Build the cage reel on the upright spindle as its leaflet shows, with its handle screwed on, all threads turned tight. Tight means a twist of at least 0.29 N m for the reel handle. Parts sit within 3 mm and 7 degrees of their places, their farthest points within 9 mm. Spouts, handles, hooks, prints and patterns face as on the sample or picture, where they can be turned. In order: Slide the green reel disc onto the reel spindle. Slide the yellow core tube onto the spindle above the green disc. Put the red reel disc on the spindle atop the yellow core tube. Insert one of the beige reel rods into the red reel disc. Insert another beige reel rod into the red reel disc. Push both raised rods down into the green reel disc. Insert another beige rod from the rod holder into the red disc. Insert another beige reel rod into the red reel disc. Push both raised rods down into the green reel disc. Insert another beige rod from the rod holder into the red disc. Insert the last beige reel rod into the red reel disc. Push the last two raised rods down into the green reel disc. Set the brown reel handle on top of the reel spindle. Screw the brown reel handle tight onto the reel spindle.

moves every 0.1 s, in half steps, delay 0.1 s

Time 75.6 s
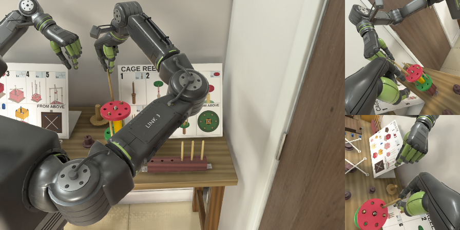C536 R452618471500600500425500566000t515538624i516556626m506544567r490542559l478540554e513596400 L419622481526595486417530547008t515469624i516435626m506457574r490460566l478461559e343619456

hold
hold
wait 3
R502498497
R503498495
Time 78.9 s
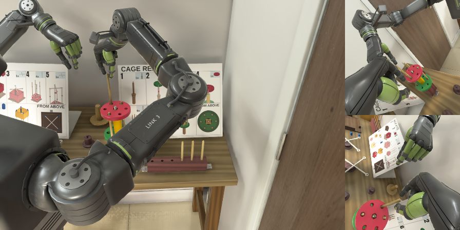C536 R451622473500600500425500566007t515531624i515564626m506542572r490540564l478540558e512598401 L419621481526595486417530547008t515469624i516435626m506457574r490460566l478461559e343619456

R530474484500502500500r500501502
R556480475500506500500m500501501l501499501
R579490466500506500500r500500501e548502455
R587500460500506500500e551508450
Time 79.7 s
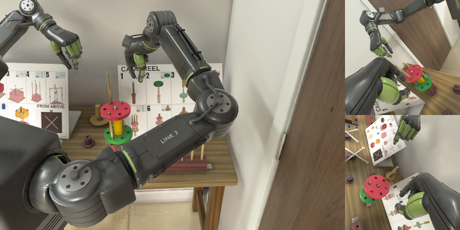C536 R478621461500600500431500572008t515531624i515563626m506544574r490540566l479539559e527600385 L419621481526595486417530547008t515469624i516435626m506457574r490460566l478461559e343619456

R565552472500508500500
R560564473500508500500
R556572475498508499500
R552578477500508500500e522528454
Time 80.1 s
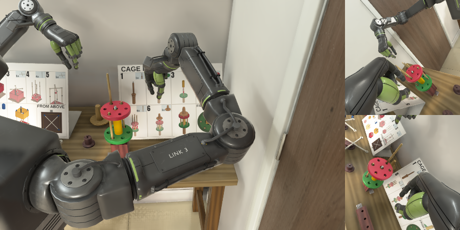C536 R493634456500600500436500577008t515531624i515563626m506544574r490540566l479539559e535607374 L419621481526595486417530547008t515469624i516435626m506457574r490460566l478461559e343619456

R549580478500506500500
R549580478500506500500
R549580478500508500500
R548576479500508500500
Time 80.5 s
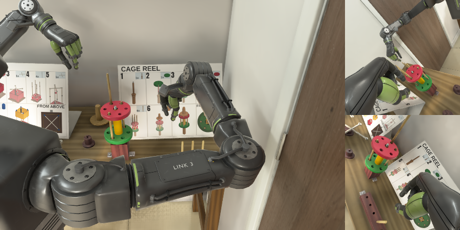C536 R504652451500600500440500580008t515531624i515563626m506544574r490540566l479539559e539614363 L419621481526595486417530547008t515469624i516435626m506457574r490460566l478461559e343619456

R542566480500506500500
R533554484500506500500
R522538489
R514524493500502500500
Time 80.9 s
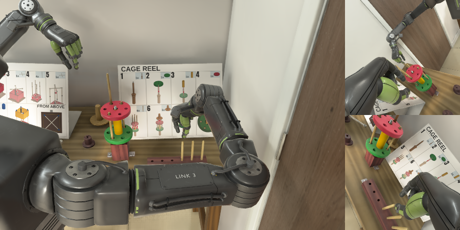C536 R513666448500600500444500583008t515531624i515563626m506544574r490540566l479539559e541620356 L419621480526596486417530547008t515469624i516435626m506457574r490460566l478461559e343619456

R508512496500502500500
hold
hold
hold
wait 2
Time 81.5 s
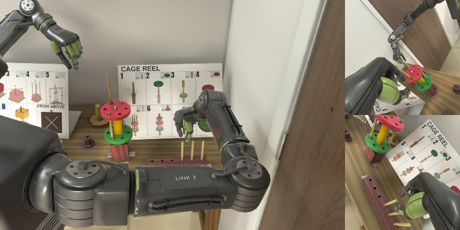C536 R515669447500600500445500583008t515531624i515563626m506544574r490540566l479539559e541621354 L419621480526596486417530547008t515469624i516435626m506457574r490460566l478461559e343619456

R496496499
hold
R496498499
hold
R498498499
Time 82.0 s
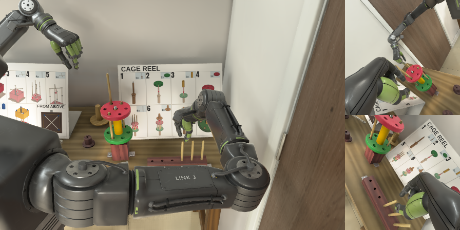C536 R514669447500600500445500583008t515531624i515563626m506544574r490540566l479539559e541621354 L419621480526595486417530547008t515469624i516435626m506457574r490460566l478461559e343619456

hold
R498504499
R498510499
R500518500
R500524500t500505500i501494500
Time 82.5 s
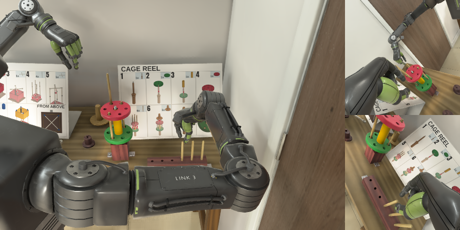C536 R514670447500600500445500583008t515531624i515563626m506544574r490540566l479539559e541622355 L419621480526596486417530547008t515469624i516435626m506457574r490460566l478461559e343619456

R498520499
R498512499t500505500i501493500
Rt500505500i500493500
R498500499t500504500i500494500
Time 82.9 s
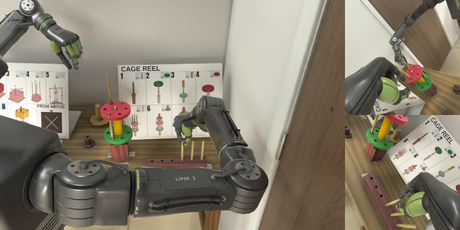C536 R515675448500600500445500583000t515535624i516557626m506544574r490540566l479539559e541624355 L419621481526596486417530547008t515469624i516435626m506457574r490460566l478461559e343619456

Rt500501499i500496498
Rt501506498i501493497m500500498r500501498l500500499
Rm500500497r500500497l500500497
Rt501508498m500500497
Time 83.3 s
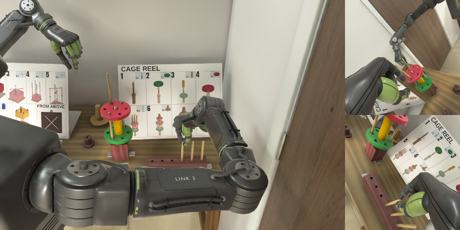C536 R515675448500600500445500583000t515536624i516555626m506544573r490540565l479539559e541624355 L419621481526596486417530547008t515469624i516435626m506457574r490460566l478461559e343619456

Ri501493498m500500497r500500497
R498490499t501506498m500500497r500500497l501501498
R498478499
R497460498m500500497r500501498l500501498e502480504
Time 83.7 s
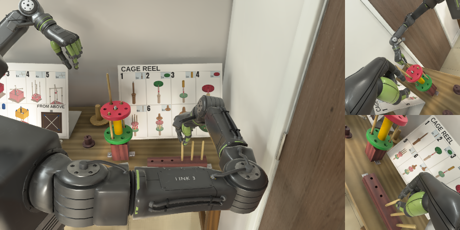C536 R514674448500600500445500583000t515536624i516555626m506544569r490540562l479540555e541624355 L419621480526596486417530547008t515469624i516435626m506457574r490460566l478461559e343619456

R491446499
R479434503
R463428504m500500499r500501498
R449422507
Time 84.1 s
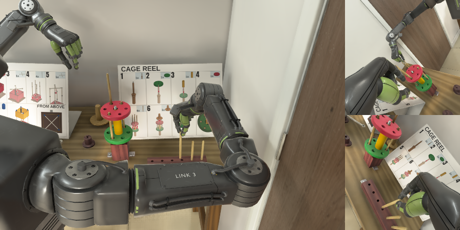C536 R511662448500600500445500583000t515536624i516555626m507544567r490541560l478541554e541619356 L419621480526596486417530547008t515469624i516435626m506457574r490460566l478461559e343619456

R438418509
R434416511
R433418510500498500500e490464544
R434418508e485458543
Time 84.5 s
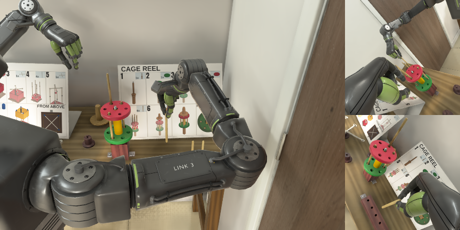C536 R498644450500600500445500583000t515536624i516555626m507544567r490542559l478541554e540614362 L419621481526596486417530547008t515469624i516435626m506457574r490460566l478461559e343619456

R434416508
R436418509
R434418511
R436432509
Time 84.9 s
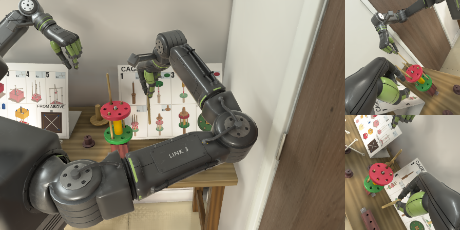C536 R484626453500600500444500583000t515536624i516555626m507544567r490542559l478541554e536605372 L419621480526595486417530547008t515469624i516435626m506457574r490460566l478461559e343619456

R434448508500498500500
R437468508
R441482508
R449496507
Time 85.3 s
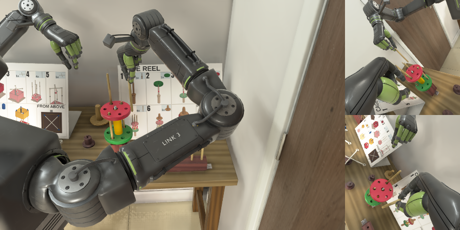C536 R469616455500600500443500582000t515536624i516555626m507544567r490542559l478541554e529598381 L419621481526595486417530547008t515469624i516435626m506457574r490460566l478461559e343619456

R461504505
R474508502
R486508500
R492504497e499494502
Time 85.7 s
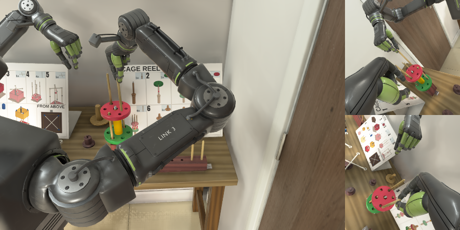C536 R462618456500600500443500582000t515536624i516555626m507544567r490542559l478541554e526597386 L419621481526595486417530547008t515469624i516435626m506457574r490460566l478461559e343619456

Re500494500
hold
hold
R501498498
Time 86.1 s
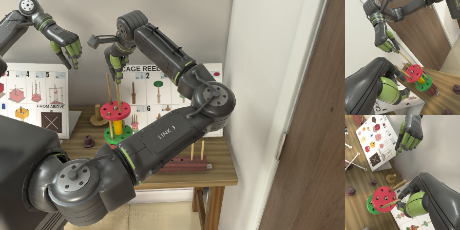C536 R461618456499600500443500582000t515536624i516555626m507544567r490542559l478541554e526596387 L419621481526595486417530547008t515469624i516435626m506457574r490460566l478461559e343619456

hold
R502498497501500498500
R502500497
R502500497
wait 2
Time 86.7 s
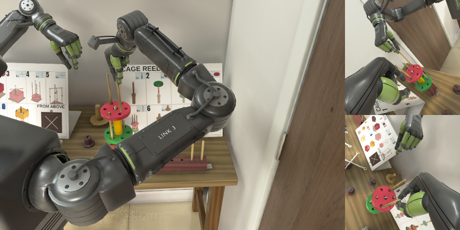C536 R462618456500600500443500582000t515536624i516555626m507544567r490542559l478541554e526596386 L419621481526595486417530547008t515469624i516435626m506457574r490460566l478461559e343619456

hold
R497500498
R494504498
R493510500
R493512500
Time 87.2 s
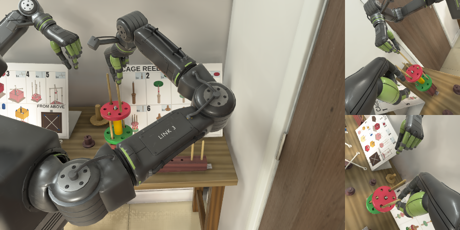C536 R461619456500600500443500582000t515536624i516555626m507544567r490542559l478541554e526596387 L419621481526595486417530547008t515469624i516435626m506457574r490460566l478461559e343619456

R497512498
R502510497
R506506495
R507504493
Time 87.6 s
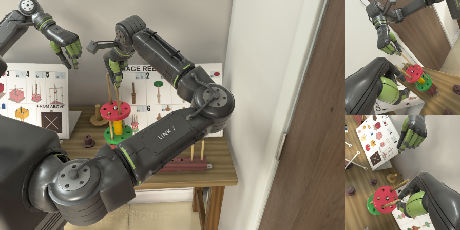C536 R460622457500600500443500582000t515536624i516555626m507544567r490542559l478541554e526598387 L419621481526595486417530547008t515469624i516435626m506457574r490460566l478461559e343619456

R506502492
R503502495
R502500497
hold
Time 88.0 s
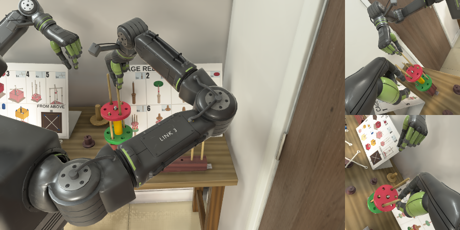C536 R461623456500600500443500582000t515536624i516555626m507544567r490542559l478541554e527598386 L419621480526595486417530547008t515469624i516435626m506457574r490460566l478461559e343619456

hold
Rt500505499i501495499
Rt500502500i500498500
Rt500499500i500501500
Rt500497500i499503500
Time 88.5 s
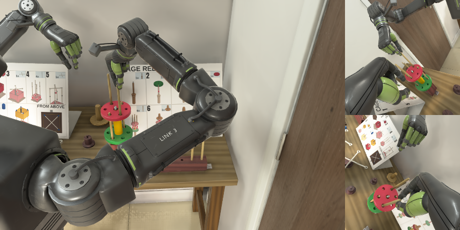C536 R462623456500600500443500582000t515535625i516555626m507544566r490542559l478541554e527598386 L419621481526595486417530547008t515469624i516435626m506457574r490460566l478461559e343619456

Rt500495499i499505499
Rt500493500i499509499m500499503r500499503l500499502
R499498497t500497500i499507499m500498504r500499505l500499504
Ri499504500m500499504
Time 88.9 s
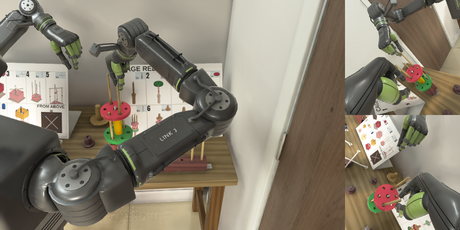C536 R462623456500600500443500582007t515530624i515561625m507543568r490541560l478540555e527599386 L419621481526595486417530547008t515469624i516435626m506457574r490460566l478461559e343619456

R499496497i500501500m500499503r500500504l501499503
R499488497m500500502l501500502 L506496495
R499478497m500500502r500500502 L516496494
R502472497505500503500l500500501 L530494491
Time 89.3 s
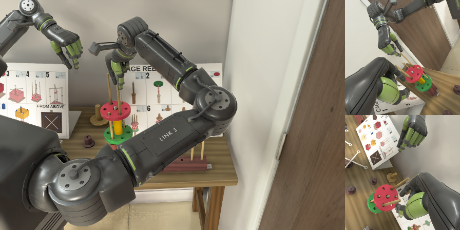C536 R461622456500600500443500582008t515530624i515564625m507542572r490541565l479539559e527598386 L420621480526595486417530547008t515469624i516435626m506457574r490460566l478461559e343619456

R502472497510500507500m500501502 L545492487
R502480494517500511500 L560490483
R503492492521500515500t500505500i500496500 L568490481
R505498493523500516500 L574490480
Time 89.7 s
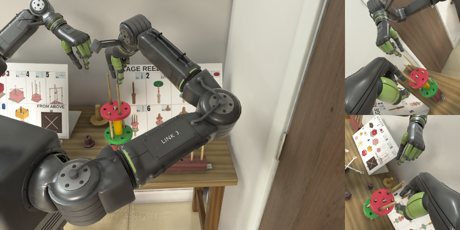C536 R461617456494599510444489582008t515530624i515564625m507543574r490541566l478539560e529598383 L431620478526595485417530547008t515469624i516435626m506457574r490460566l478461559e350618458

R502498494521500515500t500505500i500496500 L572490479t500496500i500505500
R501500496515500513500t500504500i500495500 L561490481
R499500497510500507500t500504500 L548492487t500496500i500506500
Rt500504500i501495500 L533494491t500496500i500506500
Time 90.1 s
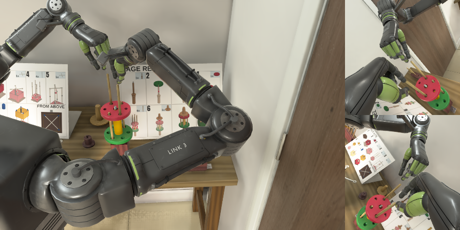C536 R462617455484596523446472579000t515536624i516558626m507543574r490541566l478539560e533604377 L446618474526596485417529547003t515466624i516439626m506457574r490460566l478461559e361616459

Rt500504500i501495500 L517496492t500496500i501505500
Rt500505500i501495500 L505498496t500496500i501506499
Rt500501500i500497500 Lt500496500i501505499
Rt501506498i501493498m499500499r500500499l501500499 L498498499500500500500t500496500
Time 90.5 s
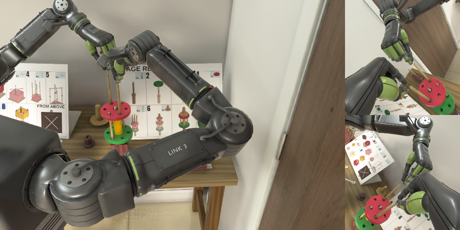C536 R462617456484596524446471579000t515540625i517554626m507543574r490541566l478539560e534605376 L450618474526596486417530547000t515461624i517445626m506457574r490460566l478461559e365615458

Rt501512495i502487495m500500497r500500497l501500497 Lt500496500i500502500
Rt502517494i503483493 Lt500496499i500505499
Rt500509497i501492497m500500497r500500497l501500497 Lt501490497i502511496m500500497r500499498l501500498
R497498498t501505499i501496499m500500497r500500497l501500498 Li502512496r500500497
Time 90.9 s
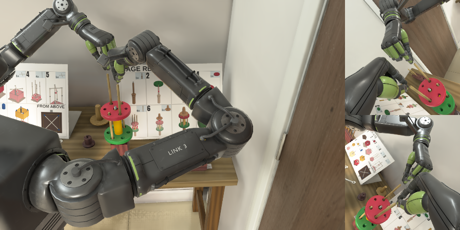C536 R462617456484596524446471579000t515542624i517551625m507543571r490540563l479539557e534605376 L450618474526596485417529547000t515459625i516447626m506457574r490460566l478461559e366615459

R494498498t501503499i501497499m500500497r500500497l500500498 Lt501495498i501505498m500500497r500500497l501500497
Rm500500497r500501498l500501498 Lt500496498m500500497r500500497
Lm500500497r500500497l500500498
Rt500504498m500501500l500501500 Lm500500497r500499498l500499498
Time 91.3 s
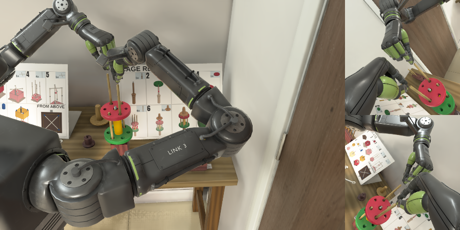C536 R461617456484596524446471579000t515541624i517552626m506543568r490541560l479540554e534605376 L450618474526596485417530547000t515459624i517448626m506457570r490460562l479461556e366615459

Li501504499l500499499
R499498497m500500501 Lt501496499
R501500496 L497500498
R502504494i500497499 L495504497
R503506492 L496508495
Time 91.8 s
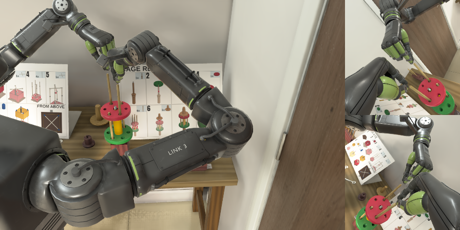C536 R462617455484596524446471579000t515541624i517552626m506544568r491541560l479540555e534605376 L449618474526596486417529547000t515459624i517448626m506457568r490459561l479460555e365615458

R504508491 L498510496
R503508492 L497510498
R502510494r499500500 L497510498e493502500
R499510497 L497510498t500497499
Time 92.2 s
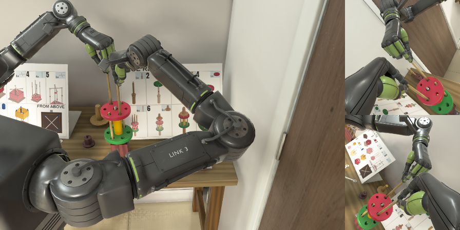C536 R463620454484596524446471579000t515541624i517552626m506544568r490541560l479540555e535606374 L449621473526596485417529547000t515459624i517448626m506457568r490459561l479460555e364617458

R498512499t501503499 L497510498
R498518499e503506495 L498518496
R497524501e502506497 L499524497
R496526502 L501528496
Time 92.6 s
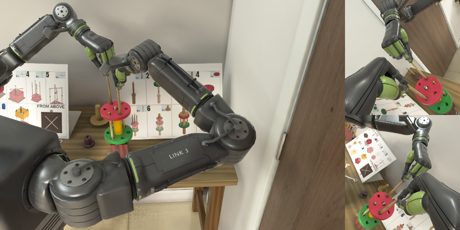C536 R463623454484596524446471579000t515541624i517552626m506544568r490541560l479540555e535608373 L449623473526595486417530547000t515460624i517448626m506457568r490459561l479460555e363618458

R496528502499500502500 L499528494i500503499
R497528501 L498528496
R497528501t500503499 L498530496
R496528499 L499530494
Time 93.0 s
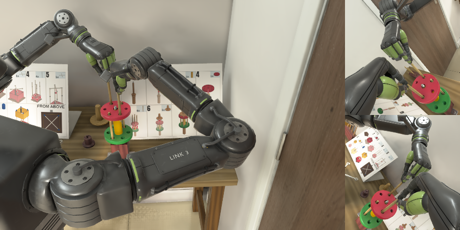C536 R462628454483595524446470579000t515541624i517552626m506544568r490541560l479540555e536610373 L449629472526595486417530547000t515460624i517448626m506457568r490459561l479460555e362622458

R498530499 L499528497
R498530499 L498528499
R498524499 L498526499
R498518499 L498520499
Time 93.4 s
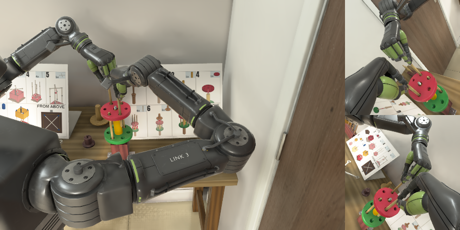C536 R462633454483595524446470579000t515541624i517552626m506544568r490541560l479540555e536613372 L449634472526595486417530547000t515460624i517448626m506457568r490459561l479460555e361625457

R498512499 L498512499
hold
hold
hold
R500506500 L500506500
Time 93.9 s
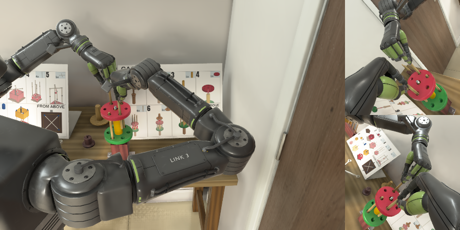C536 R462635454483596524446470579000t515541624i517552626m506544568r490541560l479540555e536614372 L449636472526596486417530547000t515460624i517448626m506457568r490459561l479460555e360627457

R500510500 L500510500
R500516500 L500516500
R498522499 L498522499
R498526499 L498526499
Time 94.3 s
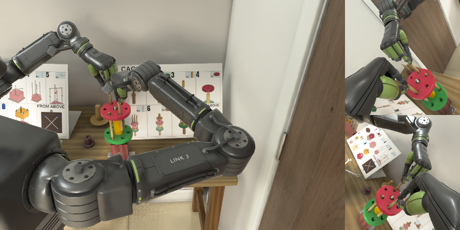C536 R462637455483595524446470579000t515541624i517552626m506544568r490541560l479540555e536615372 L449638472526595486417530547000t515460624i517448626m506457568r490459561l479460555e360627457

R500526500 L500528500t500497498
R500526500 L500526500i501503499
R499526497 L499524497
R499520497 L499520497
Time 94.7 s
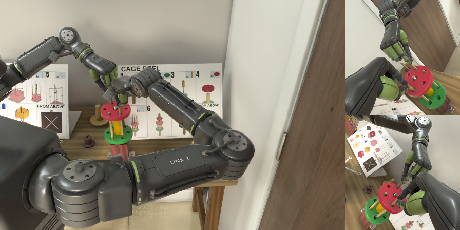C536 R462642455483595524446470579000t515541624i517552626m506544568r490541560l479540555e536617371 L449643472526595486417530547000t515460623i517448626m506457568r490459561l479460555e360630456

R498514499 L498516499
hold
hold
hold
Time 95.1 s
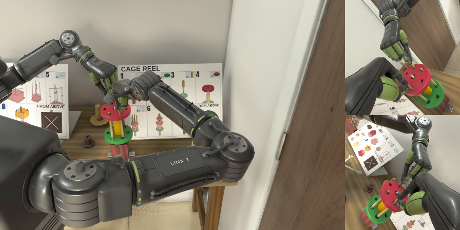C536 R462644455483596524446470579000t515541624i517552626m506544568r490541560l479540555e536618371 L449645472526596486417530547000t515460623i518448626m506457568r490459561l479460555e359632456

hold
R499504497 L498504499
R499506497 L498506499i500503499
R500506500 L498508499
R500506500 L498508499
